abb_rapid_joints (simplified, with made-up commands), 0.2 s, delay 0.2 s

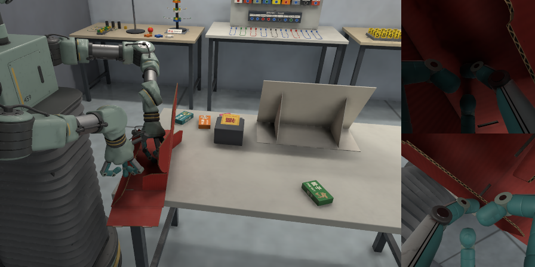R joints 96 37 -111 113 -107 69 -50, 446 -113 841, -1 24 -97, 24 -94 -23, 15, tips 0 8 142, 17 10 109, -17 9 109. L joints 85 29 -107 102 -114 57 -114, 497 37 794, 11 -38 -92, -99 -11 -7, 11, tips 0 -3 143, 16 -9 108, -17 -10 109. Torso joints 315. Base. Camera 807 -881 1469, -12 86 -50, 99 15 1
T_ROB_R: MoveAbsJ [95.6,37.5,-110.8,112.7,-107.1,69.5,-50.0], v10, fine, tool0;
T_ROB_R: g_MoveTo 14.8;
T_ROB_R: Set_thumb [0.0,7.9,142.4];
T_ROB_R: Set_index [16.7,9.5,108.6];
T_ROB_R: Set_middle [-16.7,9.3,108.6];
T_ROB_L: MoveAbsJ [85.4,29.5,-107.2,102.3,-114.3,56.8,-114.4], v10, fine, tool0;
T_ROB_L: g_MoveTo 11.4;
T_ROB_L: Set_thumb [0.0,-3.2,142.9];
T_ROB_L: Set_index [16.3,-9.2,108.1];
T_ROB_L: Set_middle [-16.5,-9.8,108.7];
Set_torso [314.6];
Set_base [0.0,0.0,0.0];

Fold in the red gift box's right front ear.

T_ROB_R: MoveAbsJ [91.7,36.1,-105.8,117.2,-113.2,73.3,-6.4], v100, fine, tool0;
T_ROB_R: g_MoveTo 11.1;
T_ROB_R: Set_thumb [0.0,-3.0,148.5];
T_ROB_R: Set_index [16.8,9.1,108.0];
T_ROB_R: Set_middle [-16.4,9.1,108.7];
T_ROB_L: MoveAbsJ [84.2,28.9,-107.7,101.6,-113.9,56.6,-114.5], v50, fine, tool0;
T_ROB_L: g_MoveTo 27.6;
T_ROB_L: Set_thumb [0.0,27.8,155.9];
T_ROB_L: Set_index [16.1,-9.4,108.6];
T_ROB_L: Set_middle [-16.3,-9.5,109.0];
Set_base [-0.1,0.0,0.0];
